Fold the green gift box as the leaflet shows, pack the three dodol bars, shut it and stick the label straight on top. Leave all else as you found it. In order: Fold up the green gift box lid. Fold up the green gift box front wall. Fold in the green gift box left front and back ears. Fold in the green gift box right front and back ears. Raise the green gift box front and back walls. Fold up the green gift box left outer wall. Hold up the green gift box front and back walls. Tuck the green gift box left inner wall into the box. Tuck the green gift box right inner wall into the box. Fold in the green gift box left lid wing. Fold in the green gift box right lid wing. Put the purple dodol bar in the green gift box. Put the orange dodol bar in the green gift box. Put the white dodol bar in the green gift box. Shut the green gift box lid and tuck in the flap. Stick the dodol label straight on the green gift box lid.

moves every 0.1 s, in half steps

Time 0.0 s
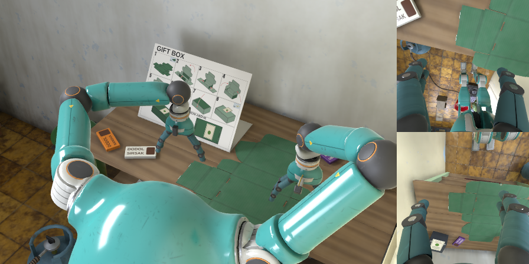C539 R571750487500600501406500535126t500425646i512574647m488574647e588655424 L486766550499600500594500465126t500575645i512426647m488426647e412711545

hold
B501502499
B502506496
B504513491
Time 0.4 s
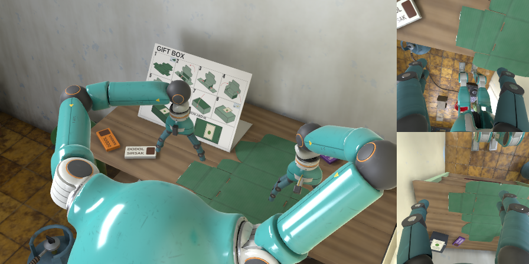C539 R570750487500600501407500536126t500425646i512574647m488574647e587655424 L486766551499600500593501464126t500575645i512426647m488426647e412711546

B506519487
B508525484
B509529481
B510531479
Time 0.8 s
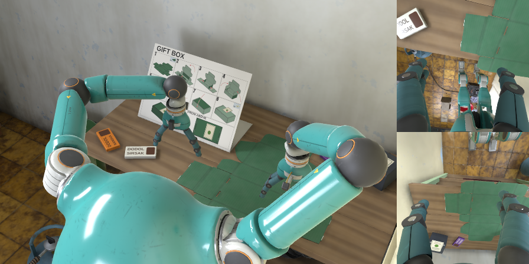C539 R564750489500600501409500540126t500425646i512574647m488574647e578655425 L482766558499600500591501459126t500575645i512426647m488426647e409711556

B511533478
B511534477
B511533478
B510531479
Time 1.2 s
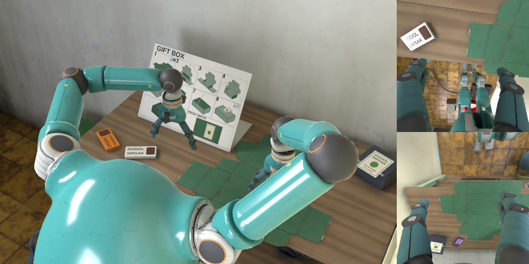C539 R555750493500600501411500547126t500425646i512574647m488574647e565655428 L479766568499600500588500453126t500575645i512426647m488426647e406711570

B509528481
B508524484
B506518488
B504512492
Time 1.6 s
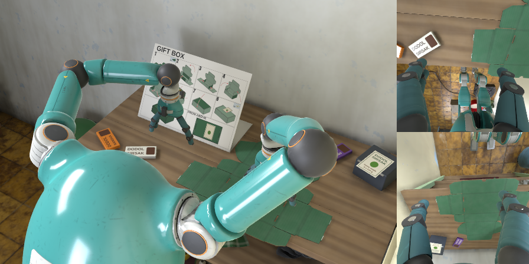C539 R550750496500600501414500550126t500425646i512574647m488574647e556655431 L477766574499600500586500449126t500575645i512426647m488426647e404711581

B502506496
hold
hold
hold
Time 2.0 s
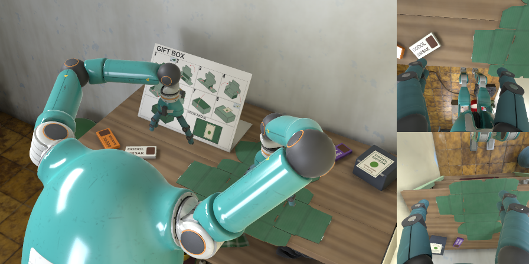C539 R550750496500600501414500551126t500425646i512574647m488574647e555655431 L478766574499600500586500449126t500575645i512426647m488426647e404711582

hold
hold
R500510500e493500507 L500510500e502520502
R500528500498500502500e484506516 L500530498498500502500e505554509
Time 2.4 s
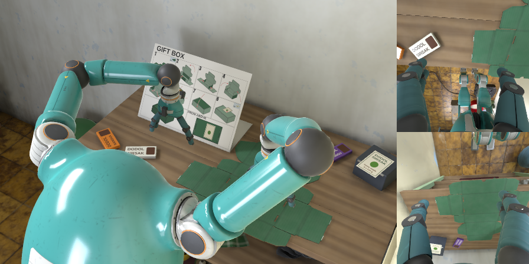C539 R550752496500600500414500551126t500425646i512574647m488574647e555655432 L478768574499600500586501449126t500575645i512426647m488426647e404713582

R500542500e488526515 L498546498e506578515
R500540502e496542500 L500544502e506580515
R500528500e499542490 L500528502e505568513
R500514498502500498500e497526488 L500510500502500498500e505546507
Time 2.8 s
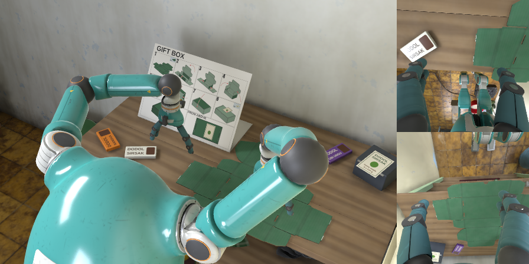C539 R550761496499600500414500551126t500425646i512574647m488574647e553662433 L477776574499600499586500449126t500575645i512426647m488426647e406729585

R500500500 L500496500e502518502
Le504502498
hold
R502502500500500500500
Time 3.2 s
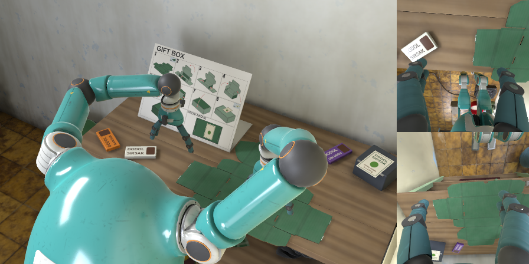C539 R550760496500600500414500551126t500425646i512574647m488574647e553663432 L477775574499600499586500449126t500575645i512426647m488426647e406732585

L500502500
hold
L504502496498500498500
L509504489492500497500
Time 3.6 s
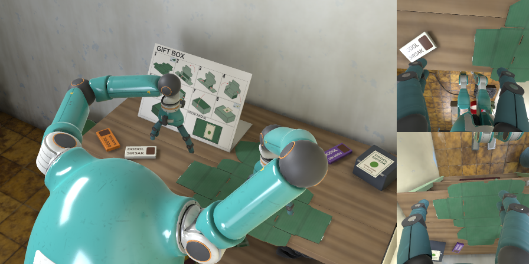C539 R550760496500600501414500551126t500425646i512574647m488574647e553663432 L478776573500600498586499449126t500575645i512426647m488426647e406732585

L516506482487498494500
L525506473481498492500
L532508463473498489500
L539506458468496484500
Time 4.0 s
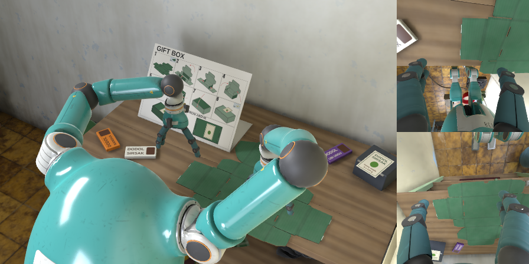C539 R550760496500600501414500551126t500425646i512574647m488574647e553663432 L484777566507598481586485452126t500575645i512426647m488426647e408736585

L546502453462494482500
L550496445456492481500
L555486444450490478500e511538493
L552476447448488476500e505536492
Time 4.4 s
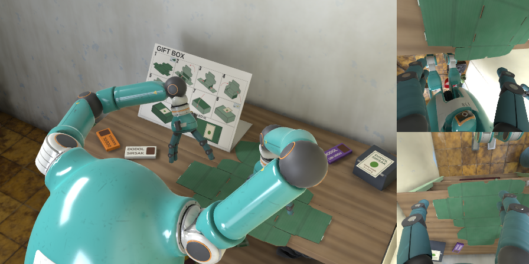C539 R550760496500600501414500551126t500425646i512574647m488574647e553663432 L496775553523584450585458468126t500575645i512426647m488426647e410744584

L544464453448490476500e499534492
L533452457450490476500e489524493
L520444464454490479500e480514496
L509436471456490479500e472508499
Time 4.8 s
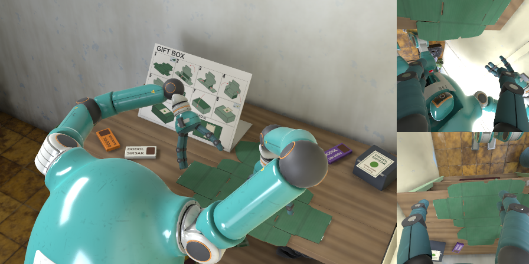C539 R550760496500600501414500551126t500425646i512574647m488574647e553663432 L502763544539556427578437494126t500575645i512426647m488426647e408749582

L507430477454488479500e468506498
L506422487452486479500e466504498
L504416496450482480500e466502496
L505414509448480482500e464502496
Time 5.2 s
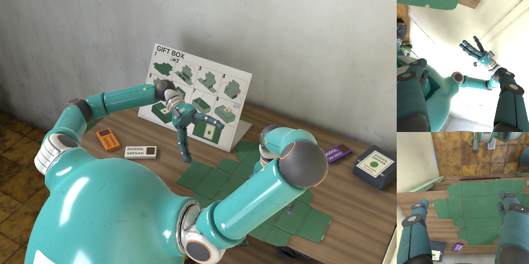C539 R550760496500600501414500551126t500425646i512574647m488574647e553663432 L504744541555520419566431528126t500575645i512426647m488426647e401750582

L506412523447476484500e464500496
L504416537447474488500e462502496
L504422551445470490500e462500494
L503430565444468494500e460500494
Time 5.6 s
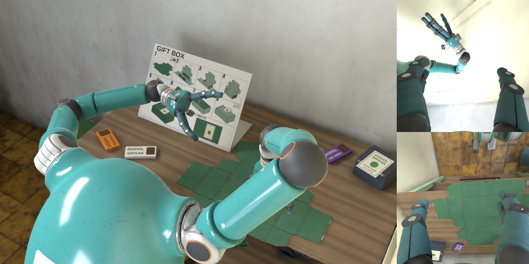C539 R550760496500600501414500551126t500425646i512574647m488574647e553663432 L506725551572484432551445567126t500575645i512426647m488426647e393749581

L501442577444466498500e461498492
L500456587443466504500e461498492
L498472590443466508500e463494492
L504490587442466514500e467492492
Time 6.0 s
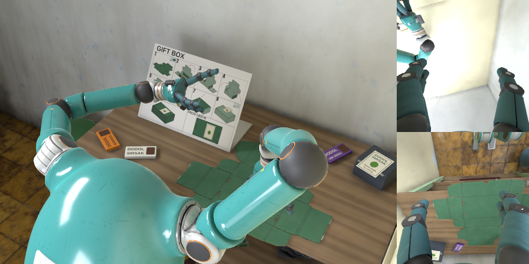C539 R550760496500600501414500551126t500425646i512574647m488574647e553663432 L507717571587466464531482593126t500575645i512426647m488426647e384748580

L525502563447472524500e488480501
L555514516456482535500e517466514
L569524476465488540500e536452520
L567534457471490545500
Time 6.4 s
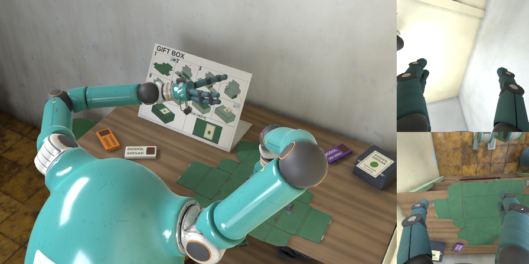C539 R550760496500600501414500551126t500425646i512574647m488574647e553663432 L519721573598484485517518597126t500575645i512426647m488426647e386741582

L554550452476490552500
L535564454480490554500
L517570456486488557500
L500576460491486559500e531424508
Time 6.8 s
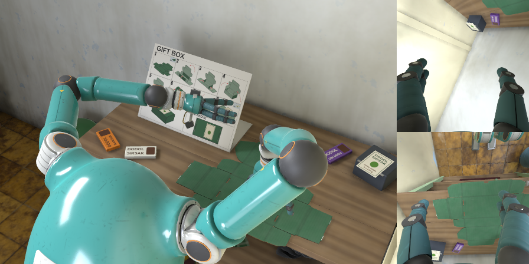C539 R550760496500600500414500551126t500425646i512574647m488574647e553663432 L525736563597523494498534594126t500575645i512426647m488426647e395728585

L482580466495484560500e530424503
L462578476500482558500e524428499
L447574484506482557500e525434495
L442566498510480557500e527442495
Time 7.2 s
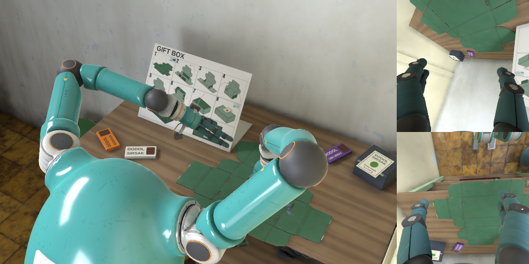C539 R550760496500600501414500551126t500425646i512574647m488574647e553663432 L515754559578562507471525592126t500575645i512426647m488426647e401713585

L452558519514482556500e539454494
L473546539518486552500
L490536551521492551500
L495528548519496548500e567486493
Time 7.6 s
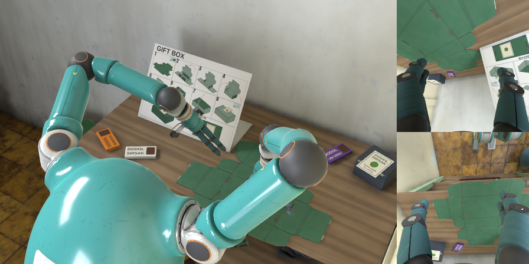C539 R550760496500600501414500551126t500425646i512574647m488574647e553663432 L509764568548585524458498591126t500575645i512426647m488426647e411705583

L492520537515498546500e561490493
L489514527511500544500e562490489
L488506521509502541500e554488488
L486502515506502539500e548488487
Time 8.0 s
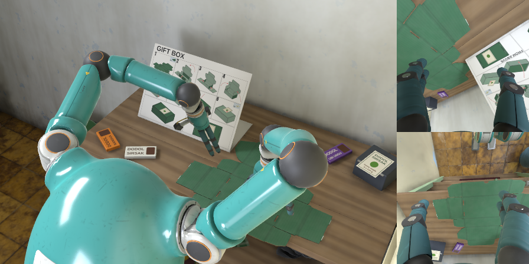C539 R550760496500600501414500551126t500425646i512574647m488574647e553663432 L505767574519593531463477590126t500575645i512426647m488426647e424703581

L487500509504502535500e544490487
L487498505503504530500
L490494503501504526500
L492494501502502520500
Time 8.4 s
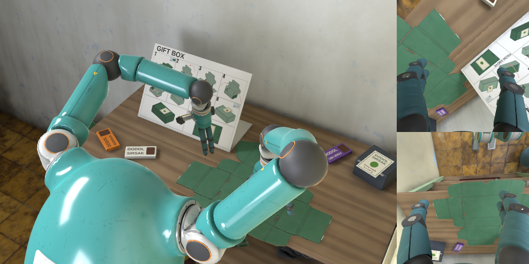C539 R550760496500600501414500551126t500425646i512574647m488574647e553663432 L502766575499594533472468591126t500575645i512426647m488426647e432701578

L492496499500502516500
L494496499501502512500
L496498500499502508500
L498498500500500504500
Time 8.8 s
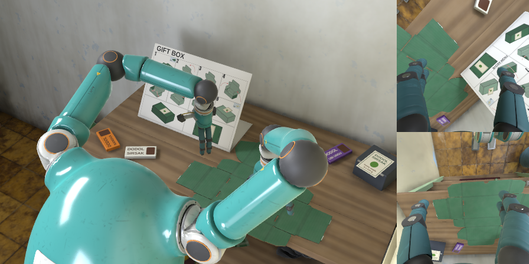C539 R550760496500600501414500551126t500425646i512574647m488574647e553663432 L501765575492594533476466591126t500575645i512426647m488426647e435700577

hold
hold
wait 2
R496500502502500502500
R491500505506498505500e501502494
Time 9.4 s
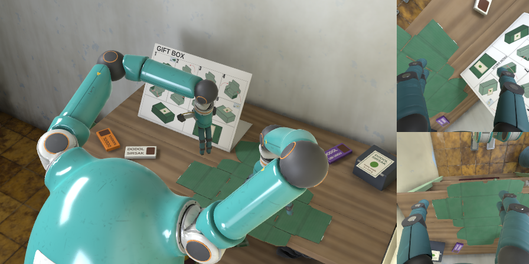C539 R550760497499600502414498551126t500425646i512574647m488574647e553663432 L501765575491594533475466591126t500575645i512426647m488426647e435700577

R489498509507498509500e499502490
R485498512511496513500e501504488
R478496518516496516500e504504482
R475492521520496518500e504504480
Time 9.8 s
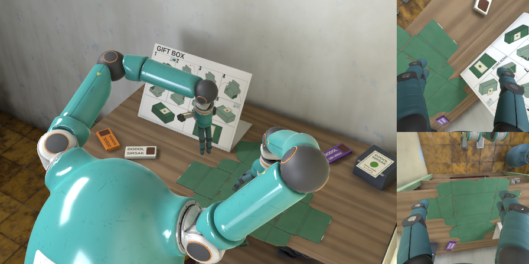C539 R545759500489599512413485547126t500425646i512574647m488574647e553664429 L501765575491594533475466591126t500575645i512426647m488426647e435700577

R475488527524496521500e506508479
R474482535530496521500e507510475
R477476542536496520500e507512471
R483470546540498519500e509514471
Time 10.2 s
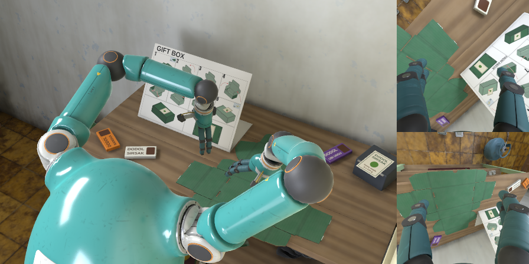C539 R540755509474590534416461538126t500425646i512574647m488574647e555665424 L501765575491594533475466591126t500575645i512426647m488426647e435700577

R488462551544502517500e510516469
R498454554549506515500e512518467
R512450556549510510500e514522467
R526444557552514504500e513524469
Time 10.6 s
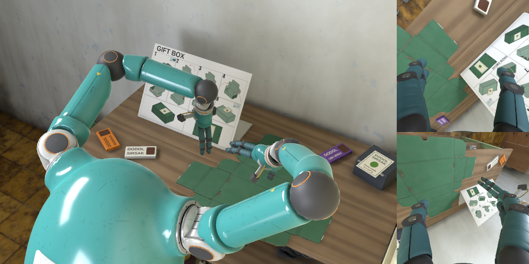C539 R541744522469569565422442524126t500425646i512574647m488574647e557669417 L501765575491594533475466591126t500575645i512426647m488426647e435700577

R538440555552520500500e513526469
R553436548549524493500e515528470
R564434541544530487500e519532472
R573436534538534482500e519532476
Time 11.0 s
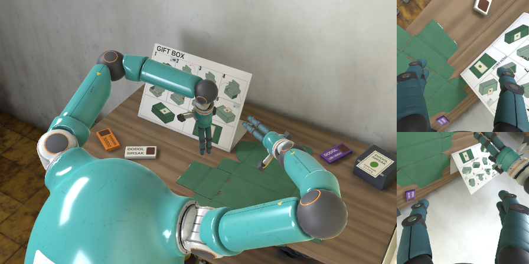C539 R553728532488543590422440518126t500425646i512574647m488574647e560675411 L501765575491594533475466591126t500575645i512426647m488426647e435700577

R578436527533536477500e520534480
R581442515523538474500e522536484
R576444504513538471500e523534489
R569450496505536470500e523534493
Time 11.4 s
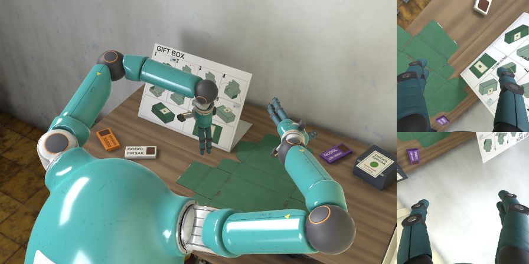C539 R571715535521528594418453532126t500425646i512574647m488574647e564682407 L501765575491594533475466591126t500575645i512426647m488426647e435700577

R560458487495534469500e524534499
R551466478485530470500e524532503
R542476470475524473500e522528504
R530488467466518476500e521526508
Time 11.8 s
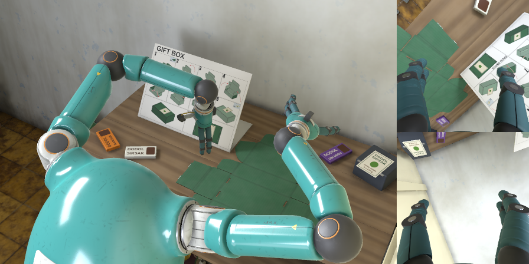C539 R582709529545533583419476554126t500425646i512574647m488574647e569689407 L501765575491594533475466591126t500575645i512426647m488426647e435700577

R516498464460512477500e521524512
R507506458456504481500e521524512
R501512456451498485500e521522512
R495516455449492486500e518518516
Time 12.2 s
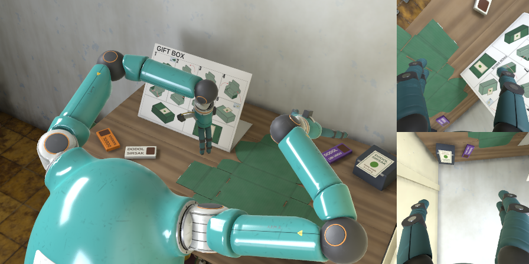C539 R583711520552553567419506558126t500425646i512574647m488574647e573693409 L501765575491594533475466591126t500575645i512426647m488426647e435700577

R489522454447486488500e516516516
R489522453447480490500e514514516
R489522453447478492500
R489522454449476492500
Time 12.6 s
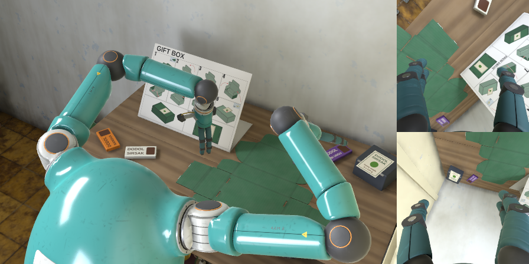C539 R580716509547573550413531537126t500425646i512574647m488574647e576696412 L501765575491594533475466591126t500575645i512426647m488426647e435700577

R493522455450474494500
R497520457454474497500
R500518460456476499500
R502518462460478502500
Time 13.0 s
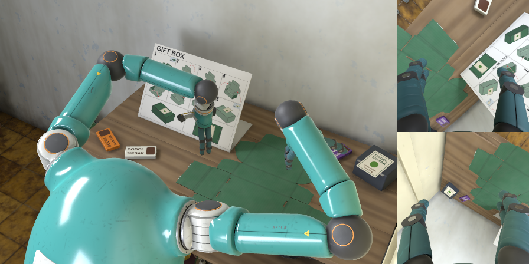C539 R579721500541586531409541507126t500425646i512574647m488574647e578697415 L501765575491594533475466591126t500575645i512426647m488426647e435700577

R504516466464480502500
R505514470468482502500
R507512475473484503500
R504512478477486504500
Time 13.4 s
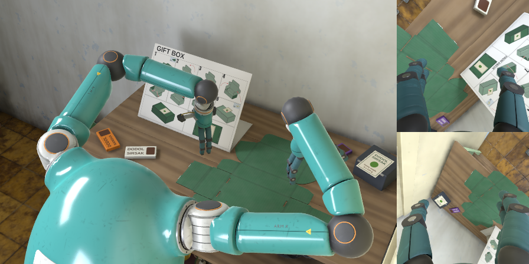C539 R580724493535592516409538485126t500425646i512574647m488574647e579698417 L501765575491594533475466591126t500575645i512426647m488426647e435700577

R504508480482488502500
R504506486486492502500
R503504492490494501500
R500502496
